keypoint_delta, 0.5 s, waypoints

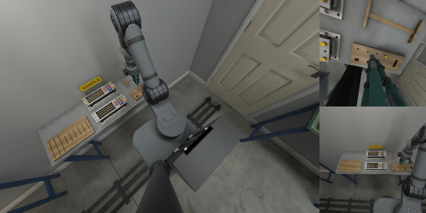R -186 714 550, -1 100 1, -20 -1 98, 13. Base. Camera 799, 0 91 42, 100 0 0

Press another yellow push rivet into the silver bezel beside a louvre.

R351488375500499510505500485 B500500500
